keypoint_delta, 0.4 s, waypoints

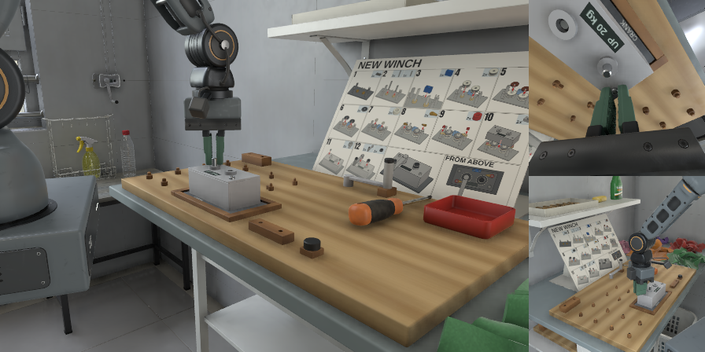R -90 134 700, -1 100 0, -99 -1 -11, 8. Camera 219, 0 24 97, 100 0 0

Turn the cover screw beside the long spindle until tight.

R510500496487500484514500519
